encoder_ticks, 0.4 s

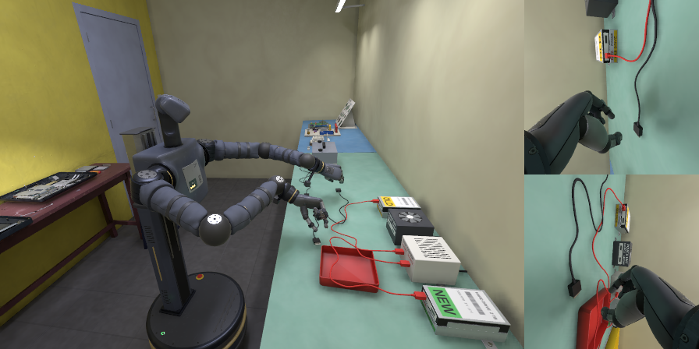R joints 76 23 -80 94 21 -81 16, 666 -91 82, 47 -57 -67, 78 62 1, 17, tips 15 24 124, 15 70 125, 7 44 75, -10 41 65, -21 39 59. L joints 78 38 -78 80 24 -75 15, 720 333 83, 19 73 -66, -97 26 1, 16, tips 15 -25 124, 16 -69 126, 6 -43 74, -10 -40 66, -21 -39 60. Torso joints 587. Base. Camera 706 -928 627, -26 89 -37, 96 26 -6
2914,2309,1143,3122,2290,1131,2235,17,15,24,124,15,70,125,7,44,75,-10,41,65,-21,39,59,2936,2481,1156,2955,2320,1193,2217,16,15,-25,124,16,-69,126,6,-43,74,-10,-40,66,-21,-39,60,587,0,0,2048

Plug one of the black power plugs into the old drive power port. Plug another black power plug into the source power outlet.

2904,2204,1142,3045,2253,990,2330,17,15,25,124,15,70,126,7,44,75,-10,41,65,-21,39,59,2934,2404,1171,2797,2296,1133,2288,16,15,-25,124,15,-69,126,6,-43,74,-10,-40,65,-21,-39,60,587,0,0,2048
